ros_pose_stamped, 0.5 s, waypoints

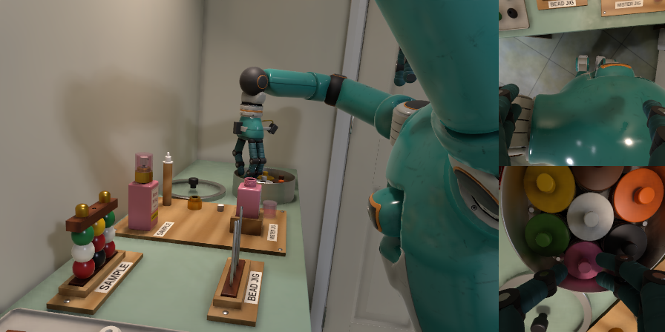R 474 -266 926, 0 1 -100, -74 68 0, 29, tips 0 -24 145, 12 23 146, -12 22 146. L 175 95 1183, -1 1 -100, 0 -100 -1, 126, tips 0 75 145, 12 -74 147, -12 -74 147. Base. Camera 263 627 1154, 22 -95 -22, -97 -24 8
right_pose: {position: {x: 0.4744, y: -0.2655, z: 0.9257}, orientation: {x: -0.401, y: 0.916, z: 0.004, w: 0.003}}
right_gripper: {position: 0.0293}
right_thumb: {thumb_x: 0.0000, thumb_y: -0.0239, thumb_z: 0.1452}
right_index: {index_x: 0.0115, index_y: 0.0227, index_z: 0.1463}
right_middle: {middle_x: -0.0115, middle_y: 0.0224, middle_z: 0.1461}
left_pose: {position: {x: 0.1746, y: 0.0954, z: 1.1830}, orientation: {x: -1.000, y: -0.001, z: 0.004, w: 0.004}}
left_gripper: {position: 0.1261}
left_thumb: {thumb_x: 0.0000, thumb_y: 0.0751, thumb_z: 0.1454}
left_index: {index_x: 0.0115, index_y: -0.0740, index_z: 0.1466}
left_middle: {middle_x: -0.0115, middle_y: -0.0740, middle_z: 0.1465}
base: {forward: 0.0000, left: 0.0000, turn_left: 0.000}

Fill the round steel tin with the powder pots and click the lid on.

right_pose: {position: {x: 0.5631, y: -0.2448, z: 0.9496}, orientation: {x: -0.373, y: 0.928, z: 0.006, w: 0.000}}
right_gripper: {position: 0.0418}
right_thumb: {thumb_x: 0.0000, thumb_y: -0.0301, thumb_z: 0.1451}
right_index: {index_x: 0.0115, index_y: 0.0293, index_z: 0.1463}
right_middle: {middle_x: -0.0115, middle_y: 0.0286, middle_z: 0.1461}
left_pose: {position: {x: 0.1743, y: 0.0955, z: 1.1829}, orientation: {x: -1.000, y: -0.001, z: 0.004, w: 0.004}}
